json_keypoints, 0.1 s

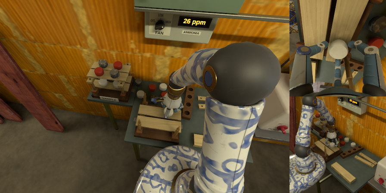R 392 157 905, -1 0 -100, 99 -12 -1, 59, tips 0 -36 147, 33 20 146, -33 20 147. Base. Head 18 55. Camera 9 173 1556, 55 17 -82, 30 -95 0
{"arm": {"points": [392.4, 156.2, 1025.2, 352.4, 161.3, 905.4, 431.1, 151.8, 905.0], "thumb": [0.0, -36.3, 146.9], "index": [33.1, 19.7, 146.3], "middle": [-32.6, 19.5, 146.6]}, "base": [0.0, 0.0, 0.000], "head": [0.308, 0.960]}

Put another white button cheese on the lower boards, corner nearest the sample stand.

{"arm": {"points": [392.4, 156.3, 1062.0, 346.9, 162.0, 942.2, 436.7, 151.3, 941.7], "thumb": [0.0, -42.6, 146.8], "index": [37.1, 21.7, 146.3], "middle": [-37.6, 22.4, 146.5]}, "base": [0.1, 0.0, 0.000]}
